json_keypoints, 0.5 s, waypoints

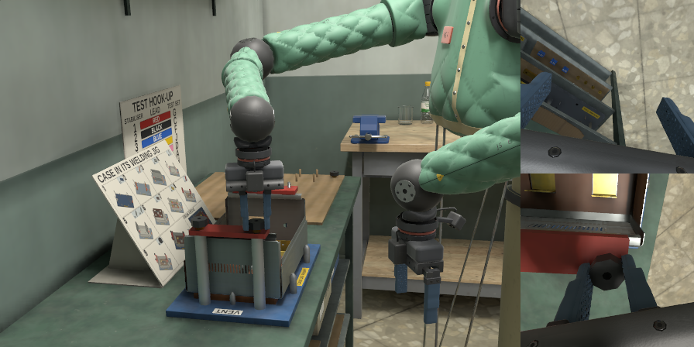R 696 247 199, 0 0 -100, -99 14 0, 31. L 454 456 102, 0 0 -100, 0 100 0, 110. Base. Camera 871 1358 583, -16 -96 -24, -98 18 -4
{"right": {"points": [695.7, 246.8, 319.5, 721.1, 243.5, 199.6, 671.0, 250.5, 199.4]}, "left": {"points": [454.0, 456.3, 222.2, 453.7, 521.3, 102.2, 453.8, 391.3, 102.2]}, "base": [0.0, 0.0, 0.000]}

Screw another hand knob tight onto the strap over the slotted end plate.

{"right": {"points": [695.9, 246.1, 318.6, 699.5, 236.0, 198.7, 692.7, 255.4, 198.6]}, "left": {"points": [454.1, 456.1, 222.4, 453.8, 521.2, 102.5, 453.8, 391.2, 102.3]}}
